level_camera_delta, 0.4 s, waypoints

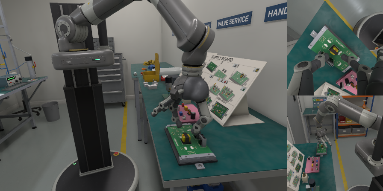R 135 276 497, -3 100 4, -70 -5 72, 37, tips 0 -31 176, 30 123 158, 0 29 178, -30 124 157. Base. Camera 1159, -1 31 95, 100 4 0

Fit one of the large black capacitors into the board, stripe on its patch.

R522483551500439500501t500500500i500501499m500500500r500500500 B500500500
